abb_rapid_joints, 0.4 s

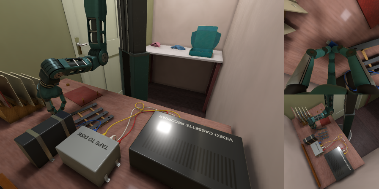R joints -35 1 100 -40 -93 -100, 383 122 28, 4 1 -100, -64 76 -1, 3, tips 0 -10 153, 9 5 152, -8 5 153. Torso joints 749. Base. Camera 281 776 438, -45 -73 -52, -86 52 1
MoveAbsJ [-34.7,0.7,100.2,-40.4,-93.1,-99.7], vmax, fine, tool0;
g_MoveTo 3.1;
Set_thumb [0.0,-10.0,152.6];
Set_index [8.9,5.2,152.3];
Set_middle [-8.0,4.6,152.9];
Set_torso [748.8];
Set_base [0.0,0.0,0.0];

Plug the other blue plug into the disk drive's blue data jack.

MoveAbsJ [-34.9,3.7,96.7,-41.7,-101.7,-90.1], vmax, fine, tool0;
g_MoveTo 0.2;
Set_thumb [0.0,-3.2,150.3];
Set_index [2.2,0.9,149.5];
Set_middle [0.5,-0.4,149.5];
